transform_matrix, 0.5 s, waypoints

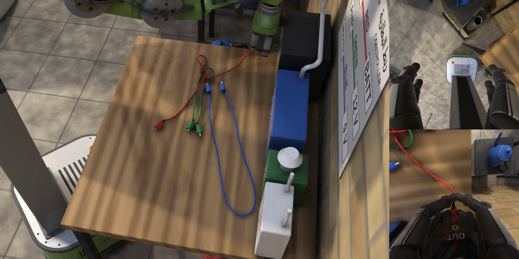R 615 -303 55, -1 9 -100, 75 66 5, 0, tips 18 -1 146, 18 8 148, -18 11 145, -18 -12 145. L 370 117 138, 0 0 -100, 0 -100 0, 126, tips 18 74 147, 18 -74 147, -18 -74 147, -18 74 147. Base. Camera -70 -1006 934, 33 51 -80, 83 -56 -1
right matrix: -0.666 0.746 -0.011 0.615 0.742 0.664 0.087 -0.303 0.072 0.050 -0.996 0.055; gripper: 0.000; thumb: 0.018 -0.001 0.146; index: 0.018 0.008 0.148; middle: -0.018 0.011 0.145; ring: -0.018 -0.012 0.145
left matrix: 1.000 0.000 -0.002 0.370 0.000 -1.000 0.001 0.117 -0.002 -0.001 -1.000 0.138; gripper: 0.126; thumb: 0.018 0.074 0.147; index: 0.018 -0.074 0.147; middle: -0.018 -0.074 0.147; ring: -0.018 0.074 0.147
base: 0.000 0.000 0.000

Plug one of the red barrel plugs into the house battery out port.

right matrix: -0.672 0.740 -0.008 0.623 0.738 0.671 0.077 -0.315 0.062 0.045 -0.997 0.055; thumb: 0.018 0.027 0.128; index: 0.018 -0.033 0.118; middle: -0.018 -0.023 0.124; ring: -0.018 0.022 0.124
left matrix: 1.000 0.000 -0.001 0.371 0.000 -1.000 0.000 0.117 -0.001 0.000 -1.000 0.137
